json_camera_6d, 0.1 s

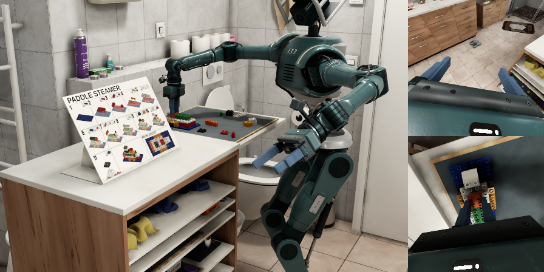R -135 -114 2221, -1 96 30, 53 -25 81, 25. L 150 69 1138, -80 57 -22, -29 -4 96, 110. Base. Camera 1506, 0 -95 -30
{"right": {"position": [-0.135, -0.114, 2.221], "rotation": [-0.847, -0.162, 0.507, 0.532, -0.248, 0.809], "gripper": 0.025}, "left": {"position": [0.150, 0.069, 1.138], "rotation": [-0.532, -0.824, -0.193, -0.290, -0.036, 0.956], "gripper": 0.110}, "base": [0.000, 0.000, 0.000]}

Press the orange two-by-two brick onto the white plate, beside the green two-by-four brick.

{"right": {"position": [-0.133, -0.097, 2.227], "rotation": [-0.847, -0.147, 0.512, 0.532, -0.258, 0.806], "gripper": 0.000}, "left": {"position": [0.148, 0.069, 1.138], "rotation": [-0.535, -0.823, -0.191, -0.289, -0.034, 0.957], "gripper": 0.110}, "base": [0.000, 0.000, 0.000]}
